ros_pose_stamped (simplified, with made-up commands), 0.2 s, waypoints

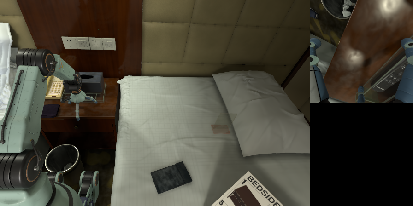R 554 -15 526, -1 0 -100, 100 3 -1, 142, tips 0 -100 134, 86 49 135, -87 49 135. Base. Camera -297 -386 1444, 70 -9 -71, -6 -100 7
pose: {position: {x: 0.5544, y: -0.0145, z: 0.5261}, orientation: {x: -0.698, y: -0.716, z: 0.006, w: 0.003}}
gripper: {position: 0.1421}
thumb: {thumb_x: 0.0000, thumb_y: -0.0997, thumb_z: 0.1343}
index: {index_x: 0.0861, index_y: 0.0488, index_z: 0.1353}
middle: {middle_x: -0.0865, middle_y: 0.0489, middle_z: 0.1351}
base: {forward: 0.0000, left: 0.0000, turn_left: 0.000}

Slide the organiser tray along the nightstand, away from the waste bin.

pose: {position: {x: 0.5714, y: -0.0140, z: 0.5261}, orientation: {x: -0.698, y: -0.716, z: 0.005, w: 0.002}}
thumb: {thumb_x: 0.0000, thumb_y: -0.0999, thumb_z: 0.1344}
index: {index_x: 0.0871, index_y: 0.0518, index_z: 0.1333}
middle: {middle_x: -0.0865, middle_y: 0.0519, middle_z: 0.1341}
base: {forward: -0.0001, left: 0.0000, turn_left: 0.000}
